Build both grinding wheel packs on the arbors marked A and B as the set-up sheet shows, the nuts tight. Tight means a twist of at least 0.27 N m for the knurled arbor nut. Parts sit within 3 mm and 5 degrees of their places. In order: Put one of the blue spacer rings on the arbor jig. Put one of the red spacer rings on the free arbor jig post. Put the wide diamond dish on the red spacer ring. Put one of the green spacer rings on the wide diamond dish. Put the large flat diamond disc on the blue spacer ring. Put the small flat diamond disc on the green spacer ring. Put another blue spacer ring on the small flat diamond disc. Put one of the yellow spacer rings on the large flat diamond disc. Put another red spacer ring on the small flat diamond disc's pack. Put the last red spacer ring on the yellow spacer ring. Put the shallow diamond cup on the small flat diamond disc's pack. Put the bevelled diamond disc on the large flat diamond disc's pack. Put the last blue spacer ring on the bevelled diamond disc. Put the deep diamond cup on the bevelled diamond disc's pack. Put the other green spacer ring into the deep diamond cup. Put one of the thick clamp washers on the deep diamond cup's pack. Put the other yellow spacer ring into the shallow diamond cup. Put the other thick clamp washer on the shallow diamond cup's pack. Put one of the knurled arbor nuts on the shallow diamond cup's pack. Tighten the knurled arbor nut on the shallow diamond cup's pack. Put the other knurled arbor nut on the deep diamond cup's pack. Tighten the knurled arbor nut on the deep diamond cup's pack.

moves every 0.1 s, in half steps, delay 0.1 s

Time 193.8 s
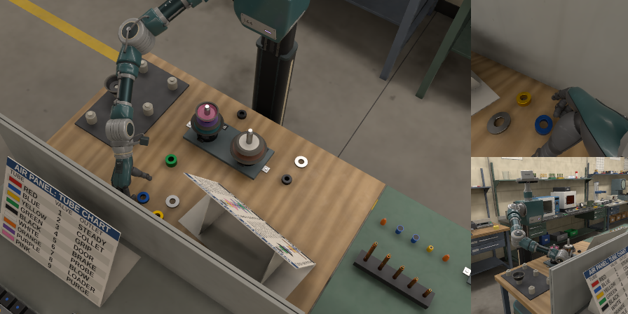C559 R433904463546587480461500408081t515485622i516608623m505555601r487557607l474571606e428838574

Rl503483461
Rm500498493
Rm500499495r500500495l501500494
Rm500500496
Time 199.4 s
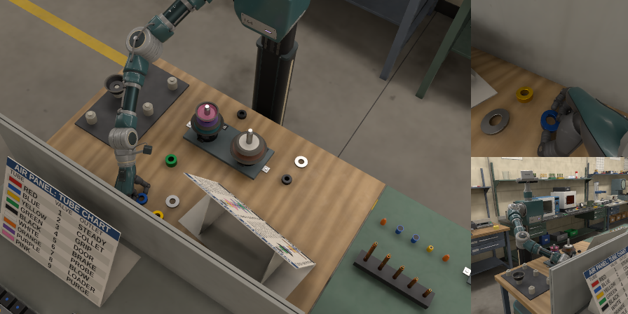C559 R435912460545587480461499408025t516519607i517575608m506543573r490540566l479539559e433843569

Ri501495500
Rt500501500i500499500
Rt500504499i500498499m500500501r500500499l500500499
Rt501507499i501495498m500501498r500500497l500500497
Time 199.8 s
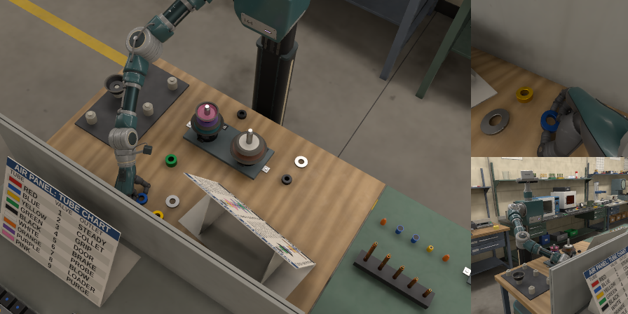C559 R435912460545587480461499408024t516518607i517570608m506543572r490540566l479539559e433843569

Rt500507498i501494497m500500497l501500497
R510494506i501494498r500500497
R518472511500496500500t500508498i501492498m500500497r500500497l501501498
R537452519500490500500t500506498i501493498m500500497l501501498
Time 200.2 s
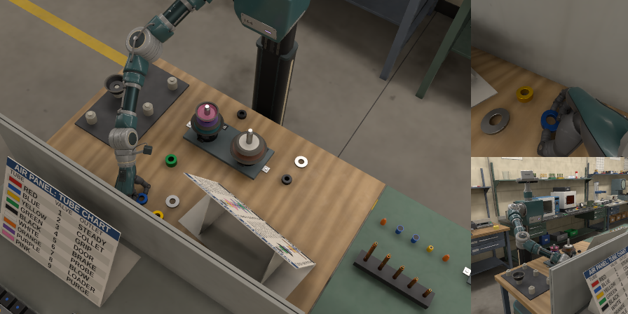C559 R435912460545587480461500408022t517520606i517570607m506544570r490540563l479539556e433842569

R565440532500482500500t500503499i501495499r500500497l500500498e461466531
R589442545500476500500t500504499m501500497r500500497l500500498e461464535
R597442547500472500500t500505499i501493498l500500498
R599444549502472500500i501492497m500500497r500501498l500501498
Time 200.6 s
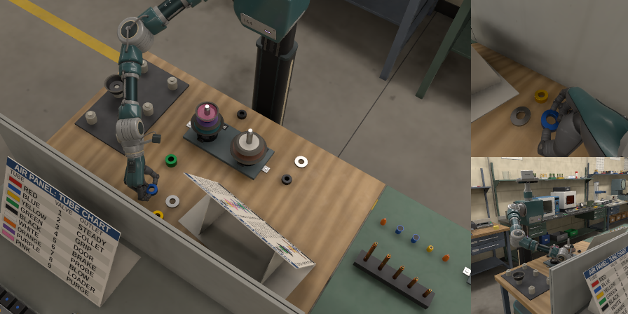C559 R446902466547587485471499404021t517521607i517571608m506544566r491540560l479540554e426836576

R599444547502472500500t500506498m500501498
R599442547500472500500t500507498i501491497m500501498r499501498l500501499
R599442547500470498500r499501499l500501499
R601442549500472498500i501492497e490478504
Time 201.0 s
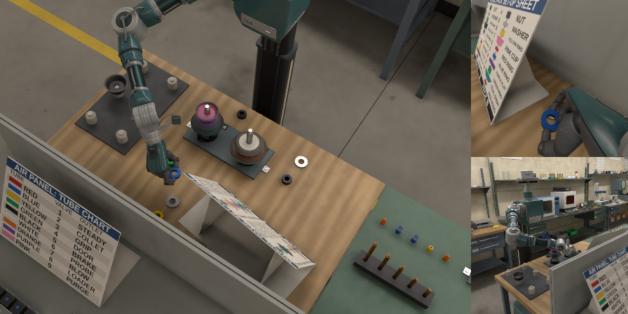C559 R465891476549587494489500401022t516521607i517571608m507545563r490541557l479541552e421832580

R599442547500472500500r500502499l500501499
R599442547500472500500
R599444547502472500500
R599444547502472500500
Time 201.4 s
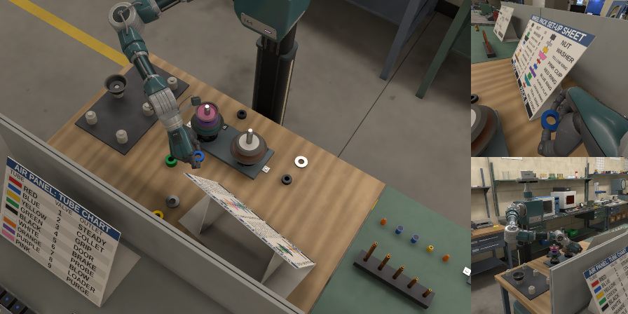C559 R484880486549587503508499400022t516521607i517571608m507545563r490542556l478542551e420828581

R599444547500472500500e505478474
R599444547500472500500
R599444549500472500500
R597452547502472500500
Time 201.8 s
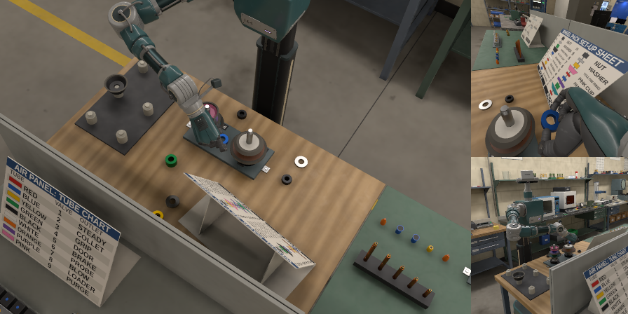C559 R503869495547587513527499404022t516521607i517571608m507545563r490543556l478542551e420824576

R595462545502474500500
R575488534500480500500
R541516519500488500500t500504498i501494498
R514528508
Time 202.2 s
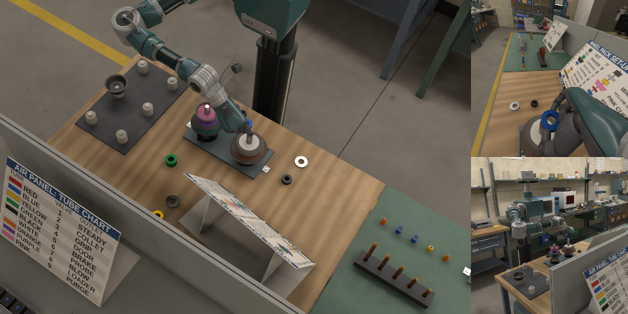C559 R520861504544587521543500410022t516521607i517571608m507545563r490543556l478542551e424822568

R504520502t500502499i501495499m500500501r500500501l500499501
Rm500500502l501499502
R504500500r500499502
Rm500499502
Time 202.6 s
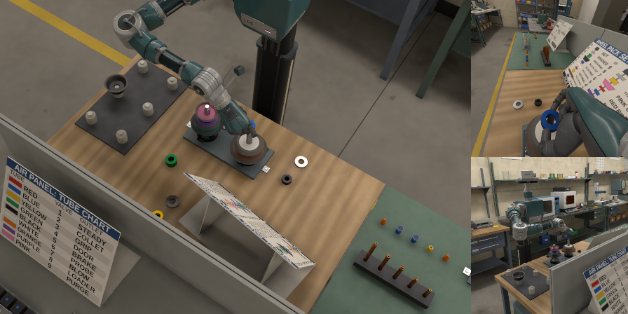C559 R522865505544587522545500411022t517521607i517571608m507545564r490543557l478541552e425824568

R504500500
R506508494498500498500e502502498
R508516490496500498500
R508524492
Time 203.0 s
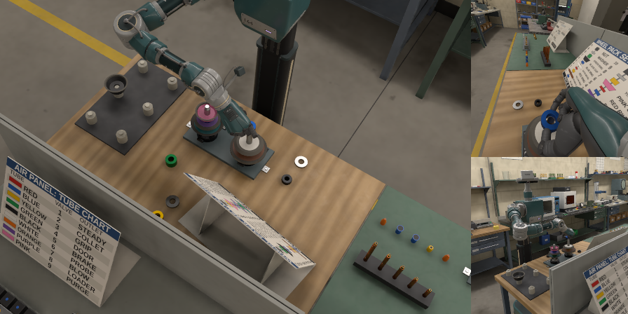C559 R522866505545587521545499411021t517521607i517571608m507544566r490542558l479541553e425824568

R506526496
R504530500
R502532500
R502544500
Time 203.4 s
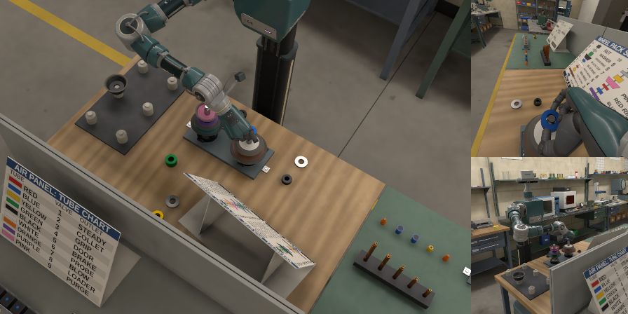C559 R523872504545587521545498411021t517521607i517571608m507544566r490542558l479541553e426827568

R502554500
R502552500
R502540502
R502526500
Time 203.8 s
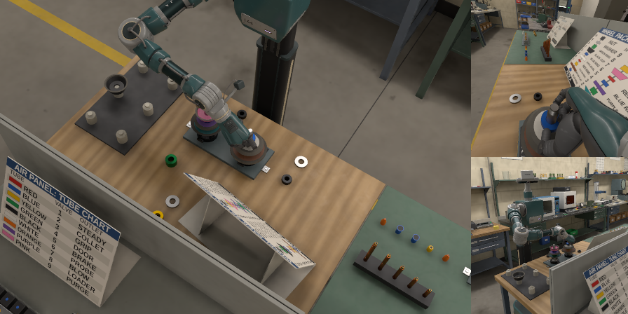C559 R523881504545587521545498411021t517521607i517571608m507544566r490542558l479541553e428832569

R504516500
R504508500
hold
R502502502t500503499
Rt500504499i501494498m500501499r500501499
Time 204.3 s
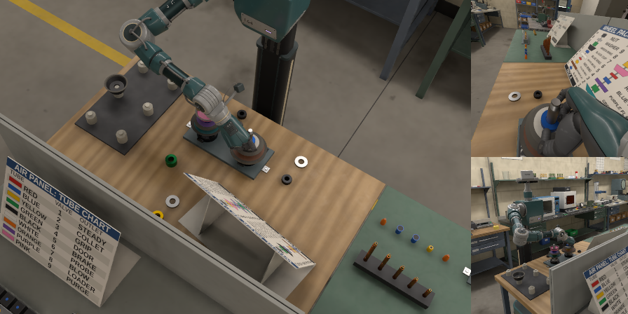C559 R523884504545587520545498411021t517521607i517571608m507544566r490542558l479541553e428835569

Ri501493497m500501498l500501499
Rt500502499i500496499m500500499r500500499
Rt499500500i500500501m500499501r500499501l500500501
Rt500499500i500501500r500499501l500499501
Rt500498500i500502500
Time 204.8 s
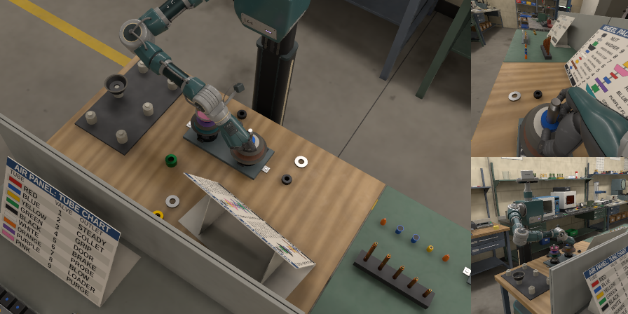C559 R523884504545587520545498411022t517521607i517572609m507544565r490542558l478541552e428834570

Rt499497500i500502499
Rt498497501i500503500
Rt498492505i499507502m500500503r500500502l500500502
Rt497491505m500500506r500500503
Rt497490505m500500506r500500504l501498503
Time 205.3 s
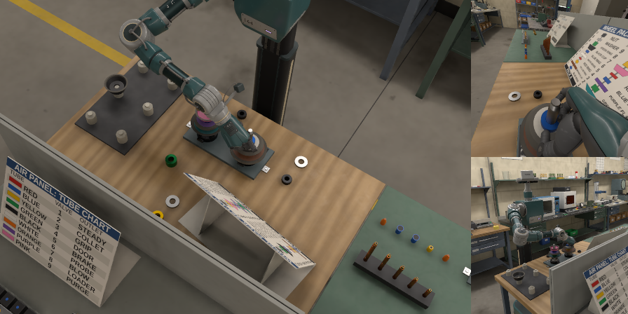C559 R523884503545587520545498411028t517517608i516578609m507544567r490541560l478541554e428834570

Ri499501500m500500505r500500503l501498503
R504494502t496492503l501499504
R504474504t496492502m499500502r500500502e494480496
R502440504t496494501
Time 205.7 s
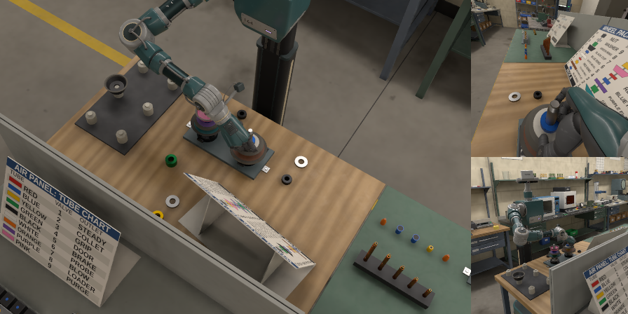C559 R523883504545587521545499411036t515510612i515580610m507543573r490541563l479539558e428834569

R502408502t500501498r500500502l500500501
R488398510498502502500t502506497r500499501
R463408523498504504500
R435438540498506508500r500499501
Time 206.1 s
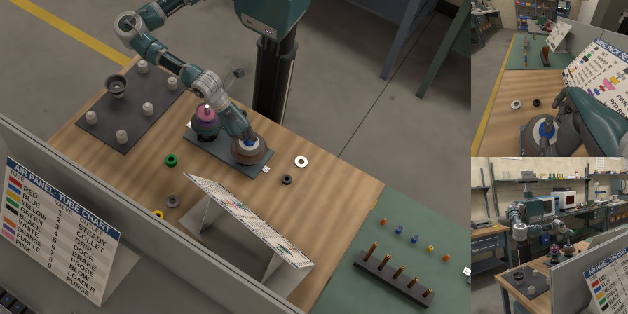C559 R521866505544588520544498410035t515511610i515580610m506543574r490541565l479539559e425826569

R414476549496506510500e451468583
R406506555496508512500e453476599
R404518555496508512500
R404522555498508512500
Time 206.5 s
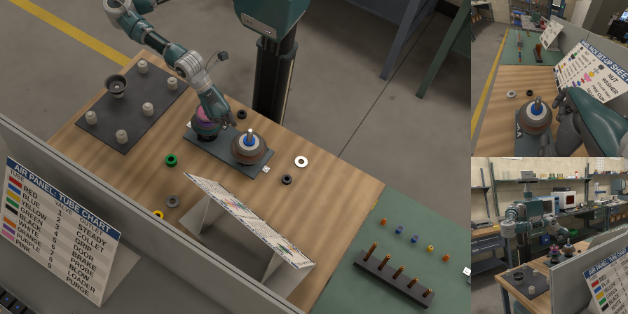C559 R503862514539591514539498408033t515513609i515580610m506543574r490540566l479539559e416818584

R404524555498508512500
R404524555498508512500
R404524555498508512500
R404524555498508512500
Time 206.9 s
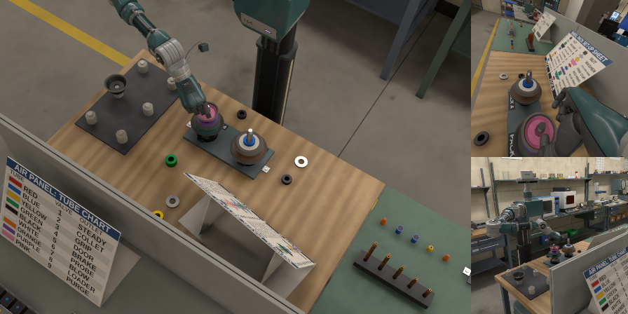C559 R483866525533594510534498406033t515513609i515580610m506543574r490540566l479539559e411816606

R404522555498508514500
R404522555498508514500
R404522555498508514500
R404524555498508512500
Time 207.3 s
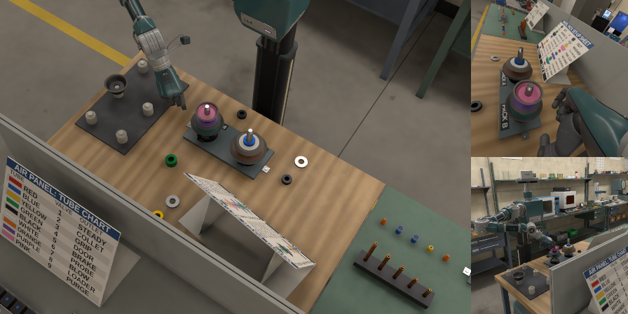C559 R463871536525597506528499404033t515513609i515580610m506543574r490540566l479539559e412813628

R404524555498508512500
R404522555498508512500
R404522555500508514500
R406522553500508514500
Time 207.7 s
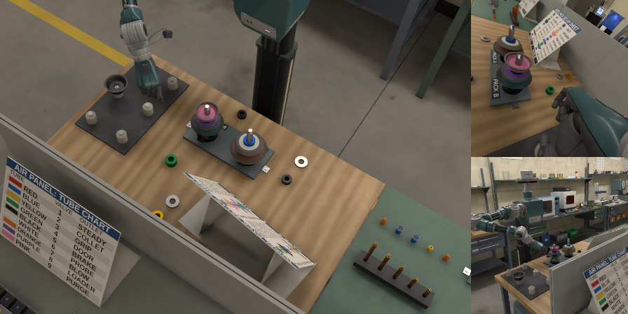C559 R443876547517598503523499403033t515513609i515580610m506543574r490540566l479539559e416808645

R406522553500508512500
R404522553498508512500
R404522555498508512500
R406522553500508514500
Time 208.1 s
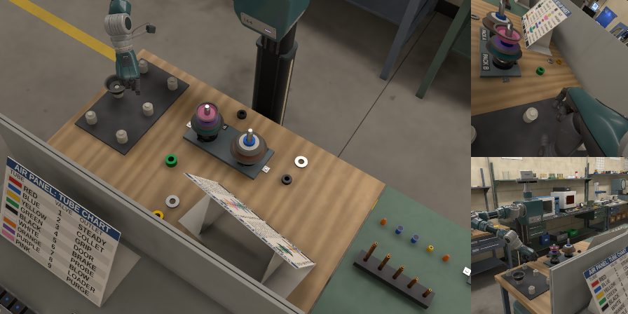C559 R423881557509600501517500402033t515513609i515580610m506543574r490540566l479539559e421804655

R412522551500508512500
R427520542500506510500
R449518530500506508500
R474512515
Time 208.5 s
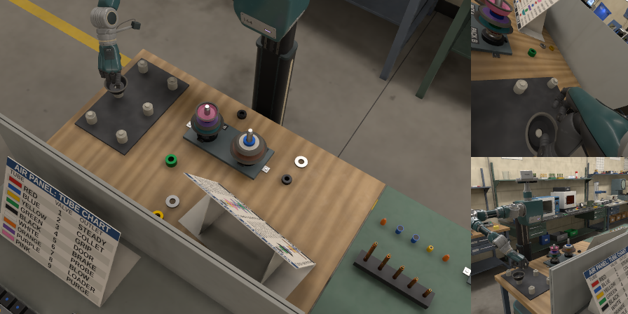C559 R406885567502600500512500401033t515513609i515580610m506543574r490540566l479539559e424801659

hold
R502500502
hold
hold
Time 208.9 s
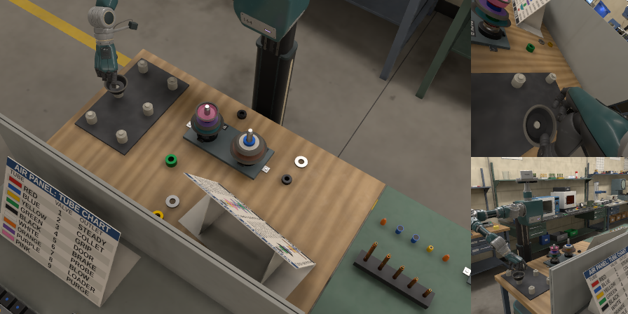C559 R403886568500600501511501401033t515513609i515580610m506543574r490540566l479539559e424801659

hold
Rt501499503i500503505m500500504r500500501
Rt503492510i501511512m500503520r500498512l500499504
Rt500484514i502520514m498524543r498512541l501501526
Rt497478510i504518509m498555545r496539553l497523546
